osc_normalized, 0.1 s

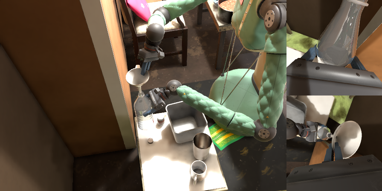R 736 271 860, 38 32 -87, 69 53 50, 6. L 773 301 614, 90 18 -40, 20 -98 0, 91. Camera 754 1245 1866, 0 -64 -77, -99 12 -10

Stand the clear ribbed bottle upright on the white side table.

[0.002, 0.001, -0.068, 0.000, 0.000, 0.000, 0.89, 0.000, -0.001, 0.000, 0.000, 0.000, 0.000, -0.62]
